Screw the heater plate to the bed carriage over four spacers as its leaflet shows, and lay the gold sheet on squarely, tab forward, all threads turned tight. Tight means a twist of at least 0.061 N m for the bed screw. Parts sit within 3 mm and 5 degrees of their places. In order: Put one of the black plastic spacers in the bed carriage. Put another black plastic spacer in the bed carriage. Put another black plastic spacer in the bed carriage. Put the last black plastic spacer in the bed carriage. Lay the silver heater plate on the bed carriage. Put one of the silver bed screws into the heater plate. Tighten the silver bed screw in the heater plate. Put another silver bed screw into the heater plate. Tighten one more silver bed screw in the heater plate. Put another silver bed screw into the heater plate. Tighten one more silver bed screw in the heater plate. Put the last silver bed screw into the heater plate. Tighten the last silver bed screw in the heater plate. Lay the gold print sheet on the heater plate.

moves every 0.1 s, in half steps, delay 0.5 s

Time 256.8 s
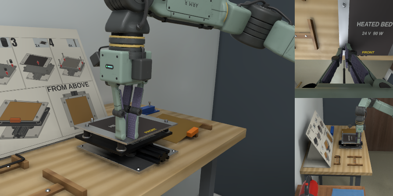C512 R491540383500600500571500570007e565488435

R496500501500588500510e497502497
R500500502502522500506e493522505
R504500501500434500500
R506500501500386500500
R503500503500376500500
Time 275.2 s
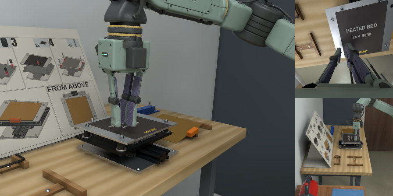C512 R490535394500600500575500566015e570486440

R517502604502496500500
R517502604502494500500
R517504604500494500500
R518506608500496500500
R516508606502496500500
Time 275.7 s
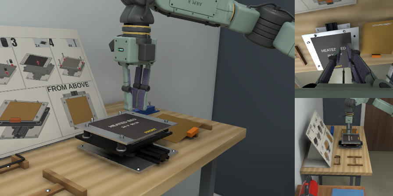C512 R495535425500600499571500571019e581488451

R517510604502494500500
R517510604502494498500
R517512604500494498500
R516512606500494500500
R517512604502496500500
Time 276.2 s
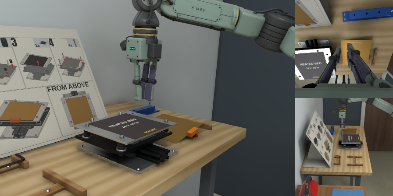C512 R499536451500600499568501573019e589491457

R515510593502496500500
R510516568
R506522538502498500500
R503516517
hold
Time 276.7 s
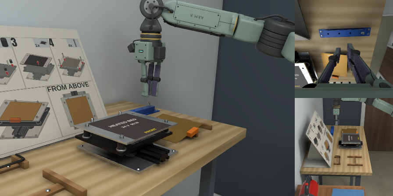C512 R503539478500600499564501577019e590495460

hold
hold
hold
hold
hold
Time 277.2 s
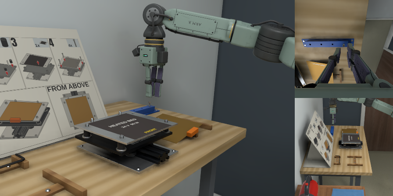C512 R505543491500600500562500578019e589498460

R498512500500500500496
R496522499
R498526500
R500522498
R500512500
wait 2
